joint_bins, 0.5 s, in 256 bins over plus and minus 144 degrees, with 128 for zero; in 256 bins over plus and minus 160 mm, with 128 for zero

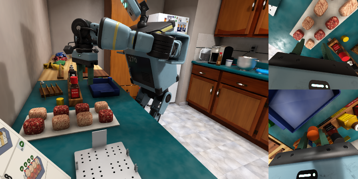R joints 110 41 -83 115 90 -96 -65, 437 -162 154, 2 -1 -100, 65 76 1, 36. L joints 115 33 -84 77 91 -98 -121, 584 213 192, 0 -1 -100, 26 -97 1, 58. Torso joints 450. Base. Camera 826 826 378, -62 -72 -32, -77 63 7

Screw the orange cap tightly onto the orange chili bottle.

130 144 130 128 131 125 74 70 128 128 128 128 128 128 128 135 128 128 128 128
